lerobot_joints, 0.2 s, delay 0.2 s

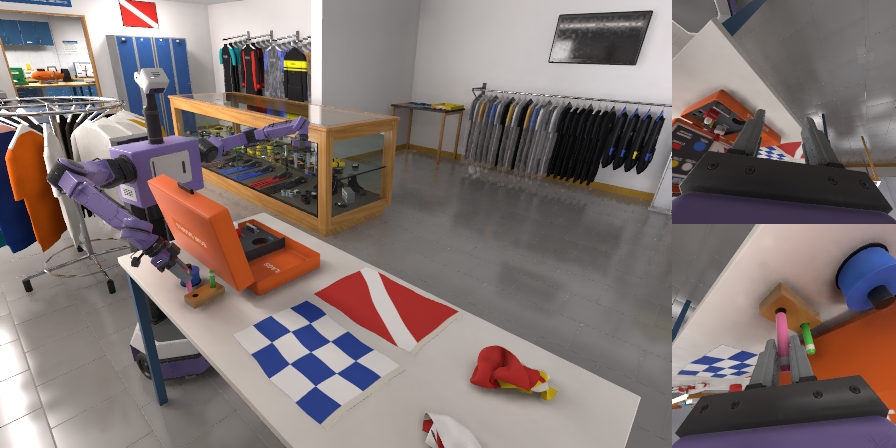R joints 121 51 32 74 -15 -50 -45, 646 -370 108, 40 41 -82, -71 71 0, 19. L joints 155 85 40 86 -30 -107 -17, 490 489 256, 28 -38 -88, 80 60 0, 52. Torso joints 725. Base. Camera 1590 -1024 776, -46 78 -41, 86 52 2
{"right_j1.pos": 121.1, "right_j2.pos": 51.3, "right_j3.pos": 32.2, "right_j4.pos": 73.5, "right_j5.pos": -15.1, "right_j6.pos": -49.9, "right_j7.pos": -45.2, "right_grip.pos": 20, "left_j1.pos": 155.1, "left_j2.pos": 85.1, "left_j3.pos": 40.0, "left_j4.pos": 86.0, "left_j5.pos": -30.1, "left_j6.pos": -106.7, "left_j7.pos": -17.2, "left_grip.pos": 55, "t1.pos": 725.2, "forward.pos": 0.0, "left.pos": 0.0, "turn_left.pos": 0.0}

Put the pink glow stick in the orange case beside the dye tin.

{"right_j1.pos": 141.0, "right_j2.pos": 55.1, "right_j3.pos": 16.9, "right_j4.pos": 89.3, "right_j5.pos": -27.1, "right_j6.pos": -49.2, "right_j7.pos": -26.7, "right_grip.pos": 16, "left_j1.pos": 155.1, "left_j2.pos": 85.1, "left_j3.pos": 39.9, "left_j4.pos": 86.0, "left_j5.pos": -30.1, "left_j6.pos": -106.6, "left_j7.pos": -17.3, "left_grip.pos": 55, "t1.pos": 725.4, "forward.pos": 0.1, "left.pos": 0.0, "turn_left.pos": 0.0}
